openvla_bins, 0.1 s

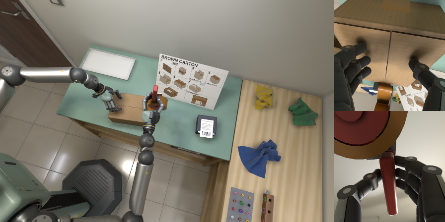R -67 -71 995, 12 -93 34, -98 -16 -10, 16, tips 0 -18 144, 23 15 146, 0 15 146, -23 15 146. L -301 -48 1188, 42 45 79, 13 -89 44, 65, tips 0 43 145, 23 -45 146, 0 -40 147, -23 -40 147. Base. Camera 1224, 0 -35 -94

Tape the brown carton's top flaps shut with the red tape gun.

113 126 129 126 146 121 2 128 128 128 128 128 128 128 128 128 128 128 128 128 128 128 128 128 128 131 128 128 128 128 127 128 128 127 128 128 127 128 128 128 128
